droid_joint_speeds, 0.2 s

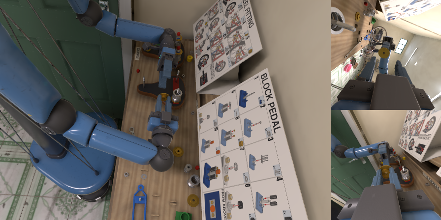R joints 14 11 70 84 -103 -89, 483 -90 193, 0 100 -6, 98 -1 -18, 22. L joints 0 10 73 88 -91 2, 483 -5 203, -2 -100 -3, 16 -4 99, 56. Torso joints 815. Base. Camera 432 -544 865, 7 52 -85, 99 3 11

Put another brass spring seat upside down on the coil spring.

[-0.11, -0.06, 0.05, 0.23, 0.08, 0.02, 0.85, -0.13, -0.04, -0.03, 0.15, 0.17, -0.03, 0.40, 0.000, 0.000, 0.000, 0.00]
